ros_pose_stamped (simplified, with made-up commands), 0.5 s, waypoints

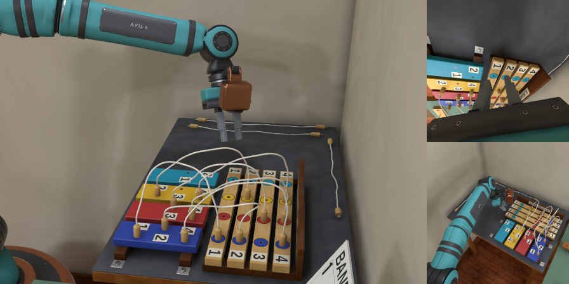R 652 -332 119, -8 -42 -91, 98 -19 0, 27. Base. Camera 45 -1278 642, 46 78 -43, 86 -51 0
pose: {position: {x: 0.6523, y: -0.3322, z: 0.1195}, orientation: {x: 0.754, y: 0.620, z: -0.168, w: 0.138}}
gripper: {position: 0.0272}
base: {forward: 0.0000, left: 0.0000, turn_left: 0.000}

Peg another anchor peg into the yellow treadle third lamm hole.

pose: {position: {x: 0.6992, y: -0.1696, z: 0.1197}, orientation: {x: 0.573, y: 0.818, z: -0.034, w: 0.049}}
base: {forward: -0.0001, left: 0.0000, turn_left: 0.000}
